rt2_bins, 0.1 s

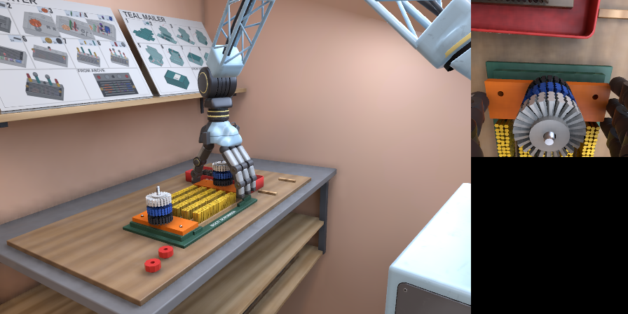R 751 -109 67, -1 0 -100, -99 -16 1, 151, tips 0 -90 176, 30 84 178, 0 85 179, -30 84 179. Camera 67 575 376, 66 -72 -24, -74 -67 -2

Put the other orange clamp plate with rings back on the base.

0 128 128 124 128 128 128 27 128 128 128 128 128 128 128 128 128 128 128 128
